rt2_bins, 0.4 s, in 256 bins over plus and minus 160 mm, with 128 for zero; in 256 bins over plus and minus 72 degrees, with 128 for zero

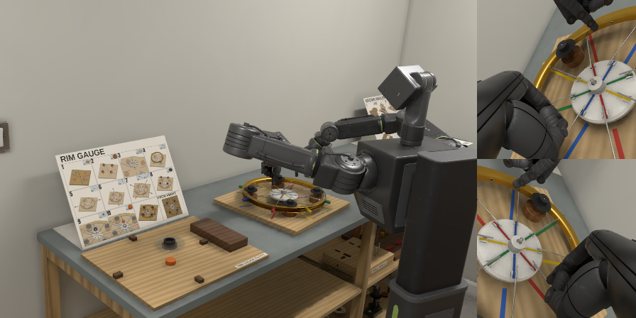R 573 28 116, 0 0 -100, 49 87 0, 0, tips 17 37 77, 14 49 107, 5 36 69, -8 34 56, -18 31 46. L 519 175 114, 0 0 -100, -94 33 0, 0, tips 20 -39 69, 14 -43 105, 5 -37 62, -9 -34 56, -18 -32 46. Base. Camera -1035 1107 787, 85 -43 -31, -43 -90 7

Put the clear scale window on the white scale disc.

0 128 128 128 128 128 128 0 125 98 139 133 148 125 128 163 147 128 128 128 129 129 131 128 128 128 128 128 128 255 128 128 128 128 128 128 128 128 128 128 128 128 128 128 128 128 128 128
